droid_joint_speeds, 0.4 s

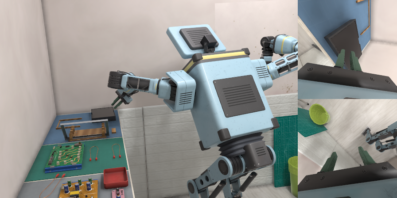R joints 93 135 -36 133 -53 97 142, 198 -471 1027, -1 0 -100, -74 68 0, 67. L joints 140 53 -119 102 -129 87 3, 608 441 873, 41 61 -67, 60 37 71, 17. Torso joints 313. Base. Camera -1377 1008 1411, 90 -37 -24, -39 -92 -6

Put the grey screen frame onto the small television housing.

[0.00, 0.00, 0.00, 0.00, 0.00, 0.00, 0.00, 0.39, 0.33, 0.96, 0.16, 0.52, 0.35, -0.22, -0.91, 0.84, 0.000, 0.000, 0.000, 0.000]
